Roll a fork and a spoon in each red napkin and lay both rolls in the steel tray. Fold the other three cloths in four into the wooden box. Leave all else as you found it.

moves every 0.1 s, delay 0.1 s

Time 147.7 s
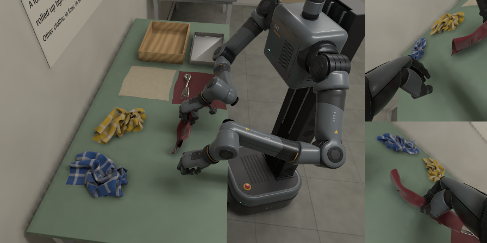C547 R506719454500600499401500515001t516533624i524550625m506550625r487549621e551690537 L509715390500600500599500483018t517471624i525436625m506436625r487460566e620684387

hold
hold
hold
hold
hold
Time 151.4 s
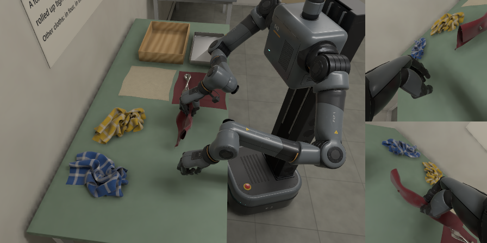C547 R507712460499600500400499505001t516533624i524550625m506550625r487549621e545687546 L509715390500600500599500483018t517471624i525436625m506436625r487460566e620684387

hold
B500500499
B497500491
B492500476
L500499502 B487500459
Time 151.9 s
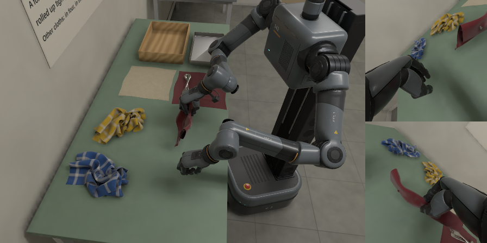C547 R507712462500600500400500506001t516533624i524550625m506550625r487549621e548687549 L508716392500600500598500481018t517471624i525436625m506436625r487460566e618684387

B483501445
R501499503 B479501435
L500499502 B477501430
B477502429
B478502429
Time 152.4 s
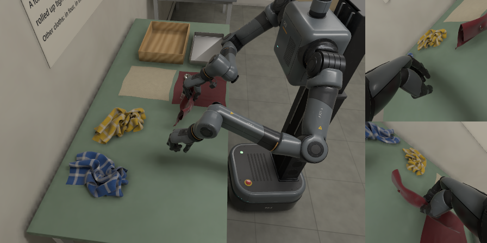C547 R511712489500600500403500526001t516533624i524550625m506550625r487549621e567687564 L498715419500600500593500463018t517471624i525436625m506436625r487460566e606684393

B479501436
B482501447
B487501459
L500501498 B492501473
R499500499 L499501498 B496500490
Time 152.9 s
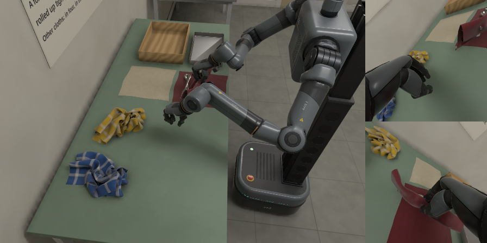C547 R522711518499600500412499547001t516533624i524550625m506550625r487549621e594687579 L493715454500600500582500442018t517471624i525436625m506436625r487460566e591684403

R499500498 L499501497
hold
hold
hold
hold
